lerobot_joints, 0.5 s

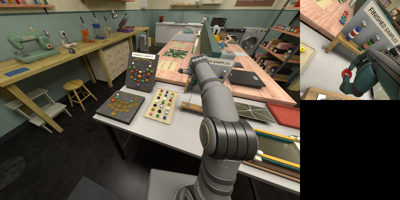R joints -16 16 -16 73 -18 61 39, 580 -22 166, 0 0 -100, 84 -55 0, 10, tips 15 23 91, 15 53 92, 6 38 52. Torso joints 407. Base. Head 8 42. Camera 40 171 528, 73 10 -68, 14 -99 0
{"j1.pos": -15.5, "j2.pos": 15.5, "j3.pos": -15.7, "j4.pos": 72.6, "j5.pos": -18.0, "j6.pos": 61.5, "j7.pos": 39.1, "grip.pos": 12, "thumb_x.pos": 14.5, "thumb_y.pos": 23.2, "thumb_z.pos": 91.0, "index_x.pos": 15.4, "index_y.pos": 53.2, "index_z.pos": 92.1, "middle_x.pos": 5.7, "middle_y.pos": 38.2, "middle_z.pos": 52.5, "t1.pos": 407.1, "forward.pos": 0.0, "left.pos": 0.0, "turn_left.pos": 0.0, "pan.pos": 8.0, "tilt.pos": 41.9}

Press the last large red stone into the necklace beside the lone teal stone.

{"j1.pos": -15.5, "j2.pos": 15.5, "j3.pos": -15.7, "j4.pos": 72.6, "j5.pos": -17.9, "j6.pos": 61.4, "j7.pos": 39.1, "grip.pos": 0, "thumb_x.pos": 14.8, "thumb_y.pos": 32.1, "thumb_z.pos": 87.0, "index_x.pos": 16.2, "index_y.pos": 44.6, "index_z.pos": 87.9, "middle_x.pos": 5.7, "middle_y.pos": 38.2, "middle_z.pos": 52.4, "t1.pos": 407.1, "forward.pos": 3.0, "left.pos": 131.5, "turn_left.pos": 11.3, "pan.pos": 8.0, "tilt.pos": 41.9}
